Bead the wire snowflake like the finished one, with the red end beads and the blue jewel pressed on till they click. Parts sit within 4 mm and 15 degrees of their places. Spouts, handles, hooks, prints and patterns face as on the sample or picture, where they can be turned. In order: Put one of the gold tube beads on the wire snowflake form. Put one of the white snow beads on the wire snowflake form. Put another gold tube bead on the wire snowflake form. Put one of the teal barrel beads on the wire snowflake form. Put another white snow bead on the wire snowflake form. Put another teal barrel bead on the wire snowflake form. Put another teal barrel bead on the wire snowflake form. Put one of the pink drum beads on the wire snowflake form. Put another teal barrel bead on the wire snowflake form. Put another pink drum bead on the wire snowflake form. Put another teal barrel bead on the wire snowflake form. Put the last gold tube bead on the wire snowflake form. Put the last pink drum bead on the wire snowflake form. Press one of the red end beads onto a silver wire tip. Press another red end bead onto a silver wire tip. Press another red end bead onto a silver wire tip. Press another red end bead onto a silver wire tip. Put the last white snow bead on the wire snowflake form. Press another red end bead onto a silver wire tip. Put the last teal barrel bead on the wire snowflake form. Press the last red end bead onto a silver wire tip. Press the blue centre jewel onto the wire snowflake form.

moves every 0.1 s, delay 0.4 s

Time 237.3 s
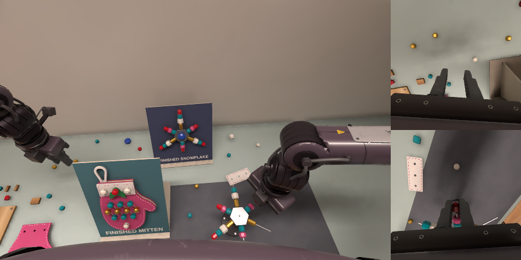C555 R550651290500600500557500418013e618554280 L392645316501600499599499485030e373548252 E502554

L443522483501488500500
L445522482500489501500
L449521483500489501500
L457518486501491501500e503507516
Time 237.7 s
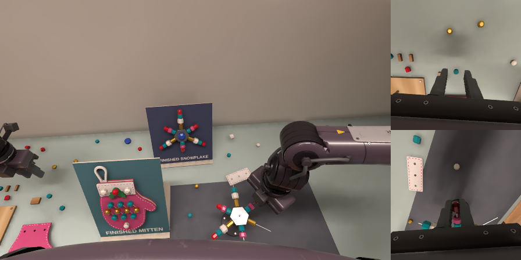C555 R550651290500600500557500418013e618554280 L366654309500600499600500506030e372552244 E502554

L467515489501494501500e504508514
L479510492501496501500e502508511
L489505496
L496502497
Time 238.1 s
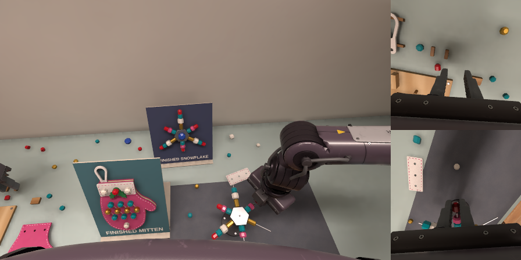C555 R550651290500600500557500418013e618553280 L342665302501600499597500523030e373553247 E502554

hold
L501499499
hold
hold
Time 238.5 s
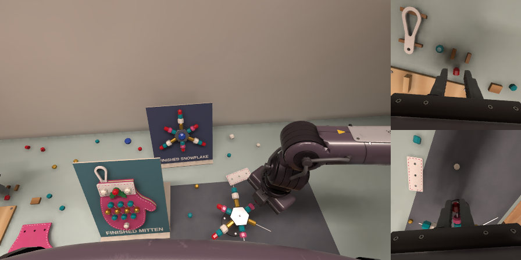C555 R550651290500600500557500418013e618553280 L333669299500600500596500528030e374556251 E502554

hold
R502500499 L502499499
L503498499
R502500499
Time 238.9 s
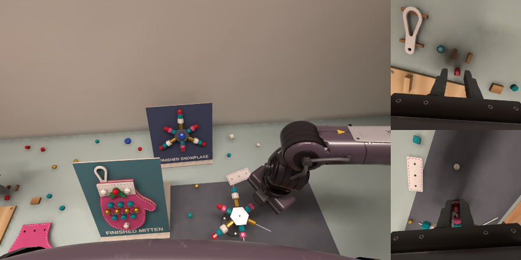C555 R550651290500600500557500418013e618553280 L333669299500600500596500528030e373556251 E502554

hold
R501500499 L501499499
hold
hold
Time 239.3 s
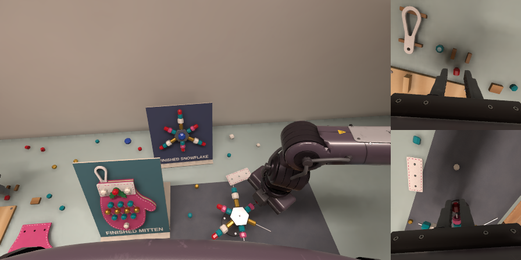C555 R551651290500600500557500418013e618554279 L334669299500600500596500528030e373556251 E502554

hold
hold
hold
hold
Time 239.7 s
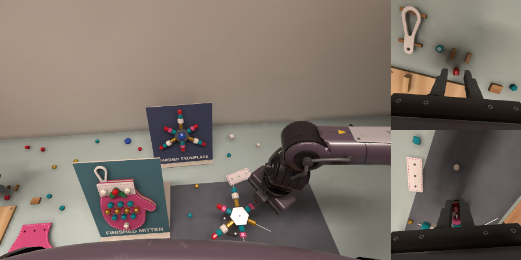C555 R551651290500600500557500418013e618554279 L334669299500600500596500528030e373556251 E502554

hold
hold
hold
hold
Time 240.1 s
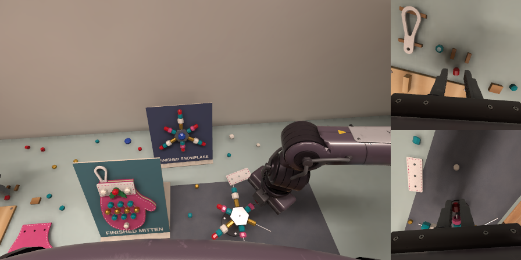C555 R551651290500600500557500418013e618554279 L334669299500600500596500528030e373556251 E502554

hold
hold
R499500498
R498500497
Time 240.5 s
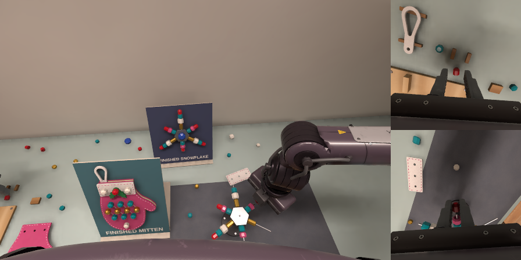C555 R551651290500600500557500418013e618554279 L334669299500600500596500528030e373556251 E502554

R497500497
R497499497
R497499496
R497500496
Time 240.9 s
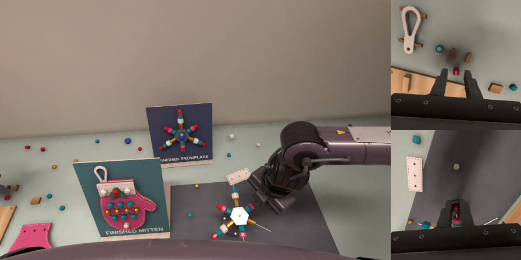C555 R550651290500600500557500418013e618554280 L334669299500600500596500528030e373556251 E502554

R497500496
R497500496
R496499496
R494499495
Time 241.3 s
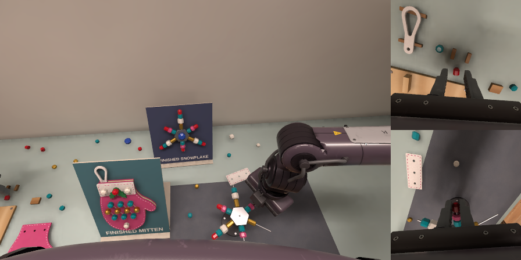C555 R549651289500600500557500418013e617554281 L334669299500600500596500528030e373556251 E502554

R492499493
R491500492
R490500491
R489500490
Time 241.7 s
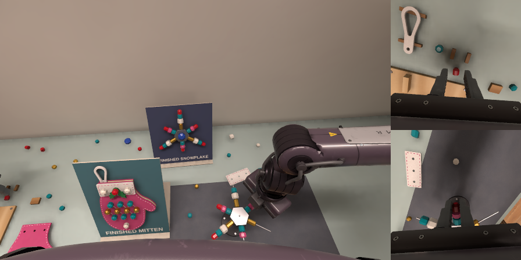C555 R547651288500600501557500418013e615554283 L334669299500600500596500528030e373556250 E502554

hold
hold
hold
hold
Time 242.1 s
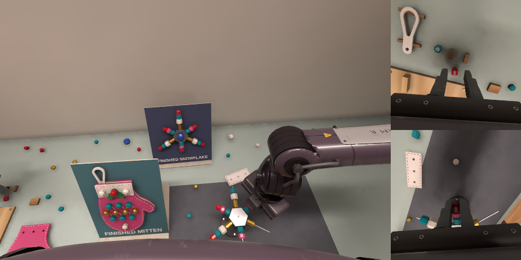C556 R546651287502600502557500418013e612555284 L333669298499600500596500528030e372555250 E502554

hold
hold
R492500493
R495500495
